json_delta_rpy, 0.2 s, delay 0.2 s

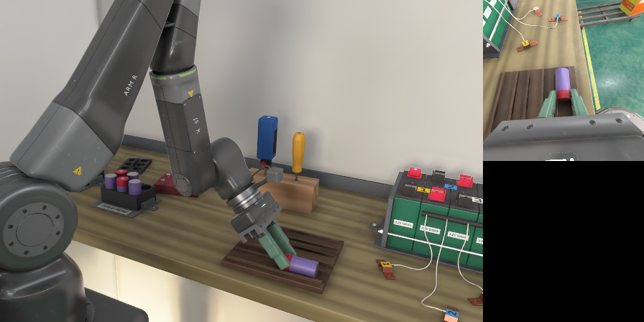R 405 -265 37, 2 -66 -75, -100 -3 0, 29. Base. Camera -277 -483 477, 85 40 -33, 43 -90 4

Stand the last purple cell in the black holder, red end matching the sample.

{"arm": {"position": {"x": 4.8, "y": 15.9, "z": 24.9}, "rotation": {"roll": 3.5, "pitch": 2.5, "yaw": 0.9}, "grip": 0.17}}
